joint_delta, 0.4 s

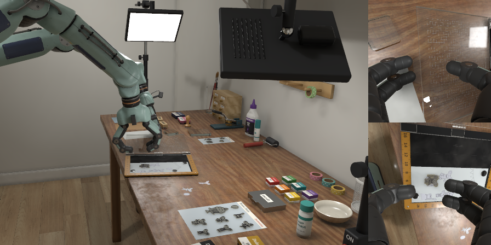R joints -49 69 -36 80 15 43 12, 657 121 71, 18 11 -98, 96 -21 16, 46, tips 0 -35 158, 15 34 160, -15 33 160. L joints 18 64 -16 49 10 64 25, 795 424 43, 29 -35 -89, -19 -93 30, 55, tips 0 40 165, 15 -38 166, -15 -37 166. Torso joints 498. Camera 404 -1084 529, 31 91 -28, 95 -32 3

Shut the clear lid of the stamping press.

R493431494580492481479525t500485518i500515517m500513517 L521499517428483645484497t500500500i500500500m500506498
